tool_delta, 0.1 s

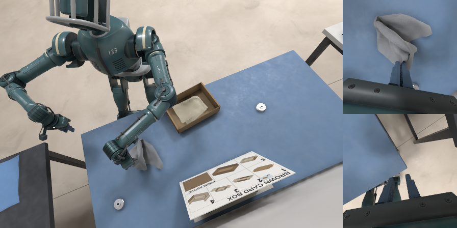R -654 844 326, 0 100 0, -100 0 -4, 28. L -301 861 162, -1 100 0, 57 1 -82, 3. Base. Camera 1776, -10 90 42, 99 11 0

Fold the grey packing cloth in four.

R500500500 L505497476500500491502 B500500500
